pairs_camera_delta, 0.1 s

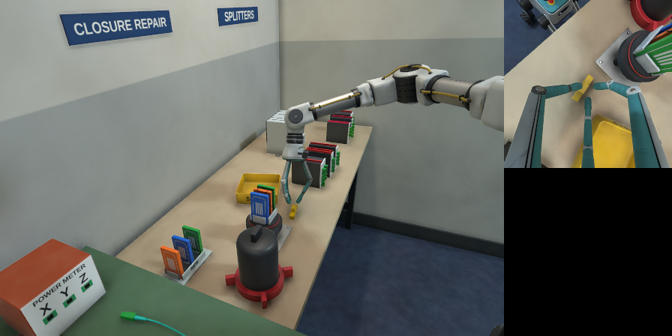R 145 115 1079, -3 99 10, -98 -5 19, 27, tips 0 -20 199, 17 9 199, -18 10 199. Base. Camera 669, -6 -88 -46

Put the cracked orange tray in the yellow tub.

position x=-3 y=-50 z=-27 rotation rx=+8.8 ry=-14.3 rz=-3.4 grip=-5 thumb thumb_x=+0 thumb_y=+3 thumb_z=-1 index index_x=-3 index_y=-2 index_z=-1 middle middle_x=+4 middle_y=-2 middle_z=-1 | base forward=+0 left=+0 turn_left=+0.0
